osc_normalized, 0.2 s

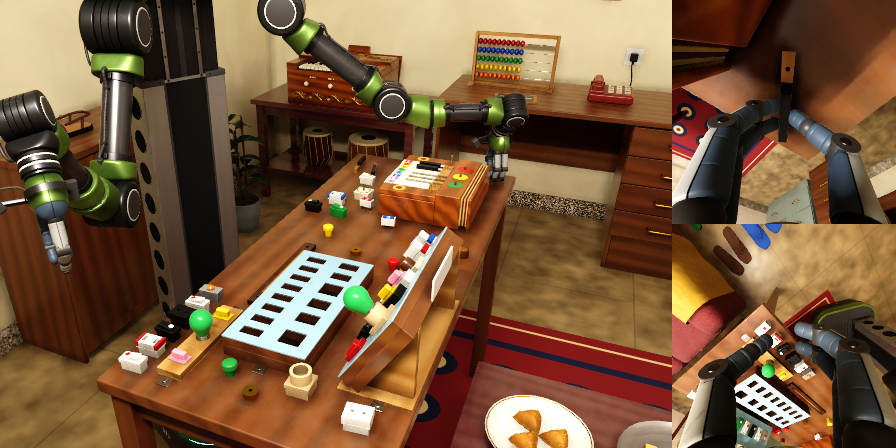R 423 -519 1017, -1 0 -100, -99 17 1, 24, tips 0 -21 145, 12 20 147, -12 20 147. L 450 726 830, -1 0 -100, -84 54 1, 6, tips 0 12 145, 12 -12 146, -12 -11 147. Base. Camera 1355 -752 1511, -66 60 -45, 67 74 0

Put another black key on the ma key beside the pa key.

[0.000, 0.000, 0.000, 0.000, 0.000, 0.000, 0.61, 0.000, 0.000, 0.000, 0.000, 0.000, 0.000, 0.000, 0.000, 0.000, 0.037, 0.034, 0.154, 0.043, -0.039, 0.005, 1.00, 0.000, 0.000, 0.000, 0.000, 0.000, 0.000, 0.000, 0.000, 0.000, 0.000, 0.000, 0.000]
